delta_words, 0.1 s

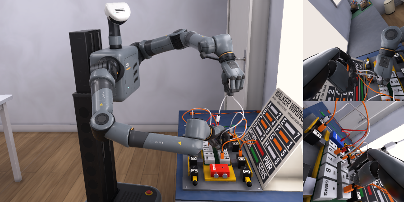R 263 546 1061, 46 88 12, 44 -35 83, 0, tips 14 42 122, 25 61 126, 6 51 123, -13 50 121. L 299 331 1084, 0 100 0, -29 0 96, 0, tips 18 -39 108, 24 -50 109, 6 -45 63, -14 -43 56. Base. Camera 623, -1 30 95, 100 5 0

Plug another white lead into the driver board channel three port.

R down 2 tipaway 1 cw 1 tipleft 2t507527486i498477490m500494497r500500500 L right 0 open 1t501489494i499511493m500500500r500501500 B500500500
